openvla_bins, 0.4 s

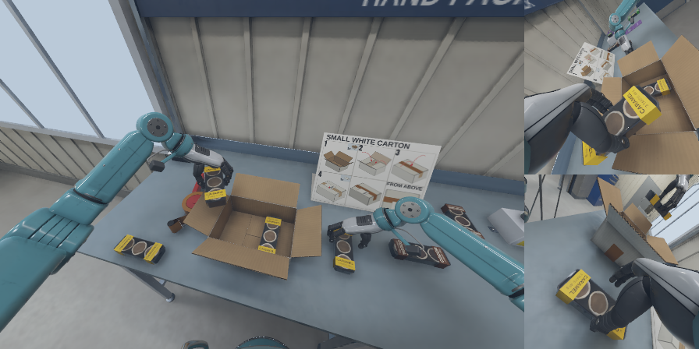R 282 226 586, 0 74 67, -96 -20 21, 77, tips 15 0 125, 21 93 126, 4 93 126. L -147 26 549, 0 74 67, -97 17 -19, 52, tips 15 -12 124, 21 -78 125, 4 -79 125. Base. Head 0 42. Camera 619, 0 -74 -67

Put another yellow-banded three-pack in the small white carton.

127 146 145 128 128 128 206 128 128 128 128 128 128 128 128 128 128 128 128 128 128 128 98 128 128 128 128 128 128 128 128 128 128 128 128 128 128
